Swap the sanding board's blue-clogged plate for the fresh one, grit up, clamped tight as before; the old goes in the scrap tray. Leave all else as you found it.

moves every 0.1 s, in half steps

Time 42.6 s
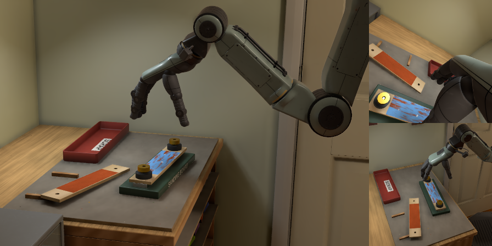C516 R487599604500600500412500548115t519487648i527625649m505626650r484626645e586591590

hold
hold
Ri501500500m501500500r500488501
Ri502500500m502500500r500451492
Ri503500500m502500500r502430465
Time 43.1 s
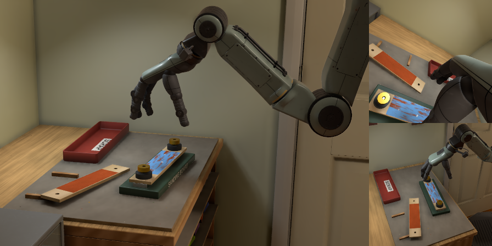C516 R487599604500600500412500548115t519487648i529625649m507626650r483590643e586591590

Rm502500500r503442438
Rr503474446
Rr501495471
hold
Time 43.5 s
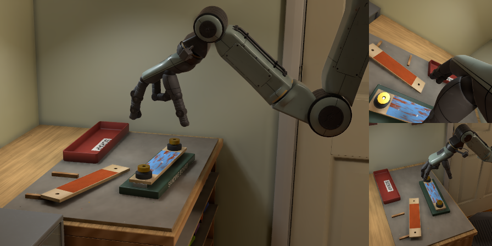C516 R487599604500600500412500548115t519487647i530625649m508626650r486548581e586591590

Ri500499500
R494500487500504500500t500504501i500494501m500496500r500500499
R486500469500510500500t500507501i500491501m500493500
R475504449500514500500t500510501i500489500m500490500
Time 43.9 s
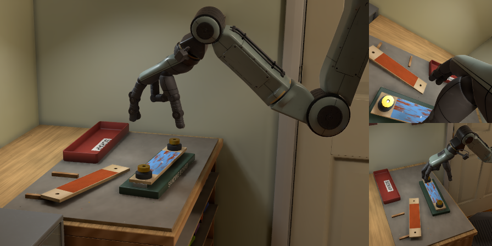C516 R485599599500600500415500553107t520493649i530617650m508620650r487548580e584591589

R465510432500516500500t500510500i500490500m500490500
R467522431500516500500t500510500i500490500m500489500
R471536440500516500500t500510500i500490500m500489500
R482540459500514500500t500510500i500489500m500489500
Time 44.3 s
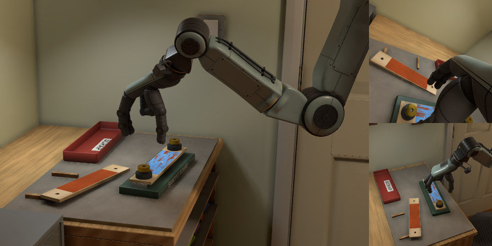C516 R478604586500600500421500562084t520504649i530605650m508608650r487548580e579589584

R491536480498514501500t500511500i500489500m500489500
R498526494498512501500t500511500i500489500m500489500
Rt500510500i500489500m500489500
Rt500510500i500495500m500490500
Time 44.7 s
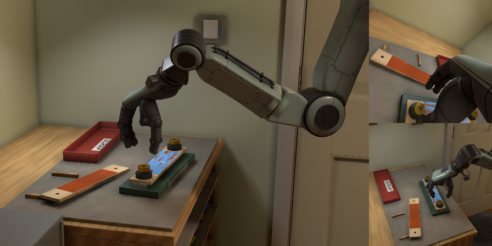C516 R477610584500600500427500568056t520517649i530591650m508594650r487548580e579589583

Rt500508500i500496500m500495500
Rt500503500m500496500
Rt500503500
R501508502t500504499i500497499m500496499r500500499
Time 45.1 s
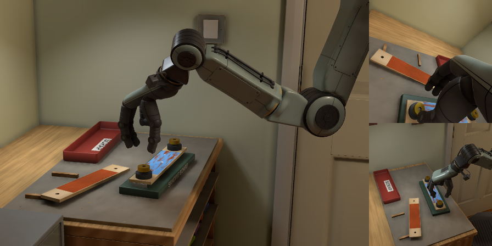C516 R477610584500600500426500568043t520525649i530587650m508587650r487548580e579589583

R505542507t500501500i501500500m501500500r500501500
R508572509t500504500i500497500m500498500r500500499
R509562506t501515497i499492499m500493498r500500497
R504536502t500502500i500497500m500497500r500500501
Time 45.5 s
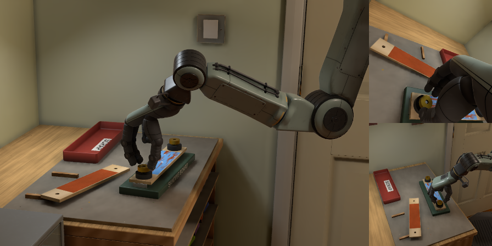C516 R479622585500600500426500568028t520535647i530581649m508581649r487549578e584590584

R500520500t499501501i501497501m500496501
R500510500t499500502i501496501m500495502r500500502
Rt500507500m500494500
R500500500t500505500i500493500m500494500
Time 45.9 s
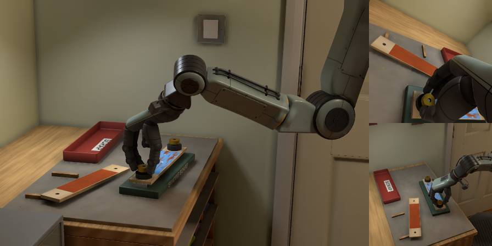C516 R479624585500600500426500568023t520535649i531577650m508578651r487549580e585591584

Rm500500499
R500500500500494500500t501516495i499492497m499491496r500500498
R500500500500468500500t503530489i497486494m499485493r500500496
R500500500500442500500t503528490i497488495
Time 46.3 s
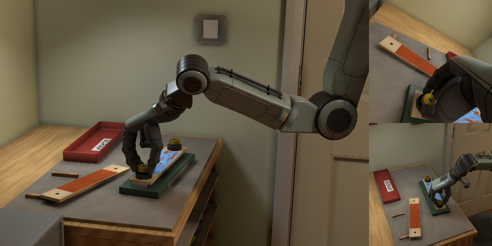C516 R479624585501600500420500559019t520537648i531574650m507576649r487549578e587591585

R501498502501434502500t503526491m500487495r500500496
R501498502499434503500t503531488i498485495m500484494r500500497
R498498501498436501500t503534486i498483494m500483493r500500497
R498498501500438500500t503535485r500501497
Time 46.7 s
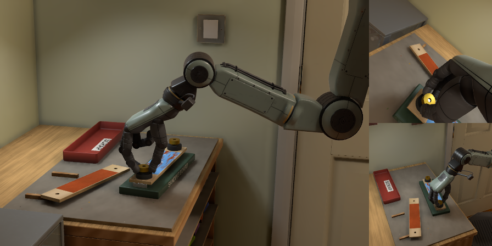C516 R479624585500600500400500507018t520538648i532573649m508576650r487549573e591592589

R498498501500436500500t503534485i497484494r500501497
R498498501498436501500t503532487i497486495m499484493r500501497
R498498501498436501500t502530488m499485493r500501497
R497498499500432500500t502529489i497487495m499486494r500501497
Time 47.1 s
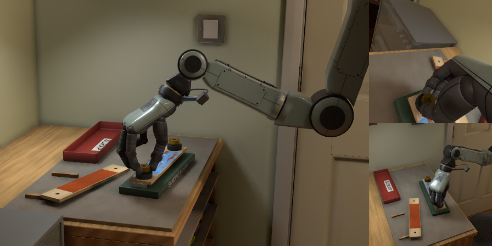C516 R479624585499600500409500459018t520538648i531574650m507576649r486550569e588592592

R497498499499430498500t502528489r500501498
R496498501499428498500t502528490i497488496m500487495r500501499
R496500501500424500500t501527490
R497498499500432500500t501528490
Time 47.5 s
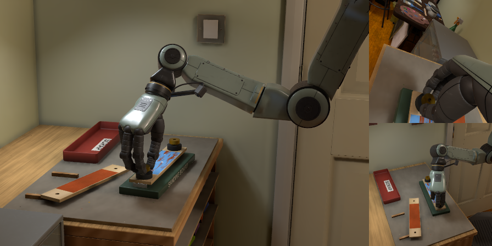C516 R479624586499600500439500421018t521537648i531574650m507575649r486551567e575588597

R497498499499460498500
hold
hold
R497498499t500525491i498489496m500489495
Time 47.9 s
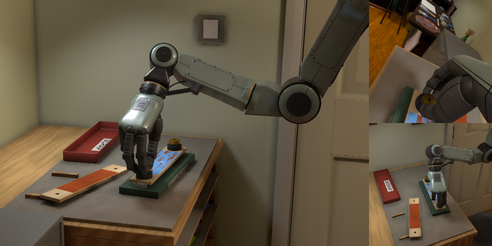C516 R479624586499600500454500411019t521537648i531574650m507575650r486551567e571586598

R497496499t500511497i499495498m500495498
R496496498t500499500i500501500m500499500
R495498496m500501500
R494498492i500501500
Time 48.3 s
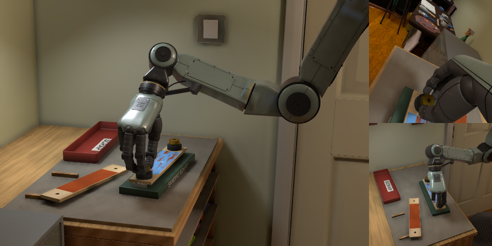C516 R478623585499600500454500411023t522533649i531575650m507576650r486551567e570585598

R489500488t499501500i500501500m500502500
R469502490502506499500t499501499i500502500m500502500
R448500487502512499500t499500499i500506500m500505500r500499502
R450502466499514498500t498500498i500509500m500508500r500498506
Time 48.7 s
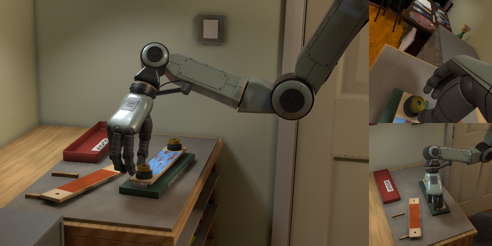C516 R471623583500600500449500414034t520527649i531580650m507580650r487551569e566583598

R470502445500514500500t500500498i500508500m500508500r500499506
R510500444500514500500i500505500m501505500r500499507
R545498459500516500500r500499506
R558500496500516500500t501498501r500499505
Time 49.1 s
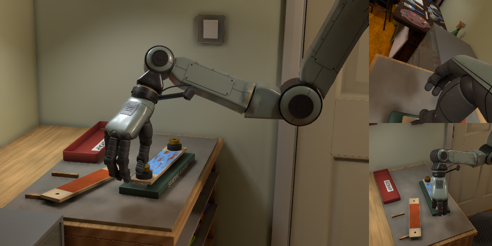C516 R472623573500600500441500419040t518528647i531586650m508587650r487549577e570586593

R550502531500514500500
R522502553499514498500t500495502
R489502558499514498500t499495501
R462502543502514499500
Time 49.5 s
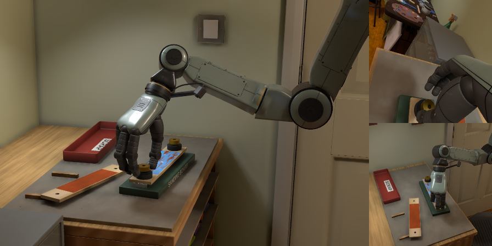C516 R478623582499600500433499426043t522524649i531586650m508587650r487549579e576588595

R445500519502514499500t497499500
R445498484500514500500
R462500458500514500500t499502500
R497500446500514500500t500503500
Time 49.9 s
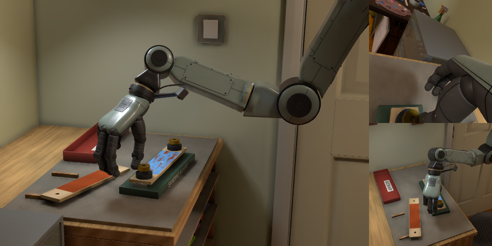C516 R467623580500600500425500434045t516523649i531586650m508587650r487549579e569585595

R531498450501514502500t502504500
R554500480501514502500t505501500
R559502515500514500500
R538502544499514498500t502495501
